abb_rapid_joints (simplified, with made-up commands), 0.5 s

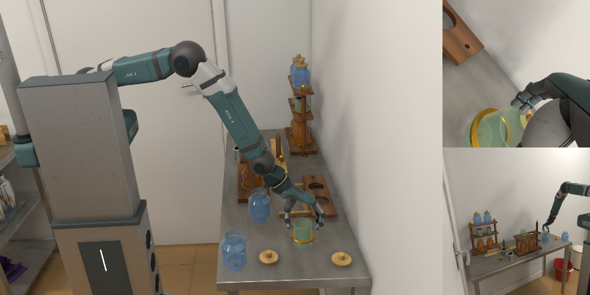R joints 106 70 83 -12 -17, -112 -616 79, -18 1 -98, -4 -100 0, 67, tips 15 6 124, 24 88 126, 7 88 125. Torso joints 781. Base. Camera -1138 -473 847, 90 7 -43, 4 -100 -9
MoveAbsJ [106.0,69.9,83.4,-11.6,-17.2], v10, fine, tool0;
g_MoveTo 66.9;
Set_thumb [14.9,5.8,124.0];
Set_index [23.8,87.8,125.6];
Set_middle [6.8,87.5,125.3];
Set_torso [781.3];
Set_base [0.0,0.0,0.0];

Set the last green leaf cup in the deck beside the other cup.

MoveAbsJ [106.1,69.9,83.4,-11.7,-17.2], v10, fine, tool0;
g_MoveTo 53.4;
Set_thumb [14.9,12.8,124.9];
Set_index [23.8,81.8,125.6];
Set_middle [6.8,80.2,125.3];
Set_base [0.2,0.0,0.0];
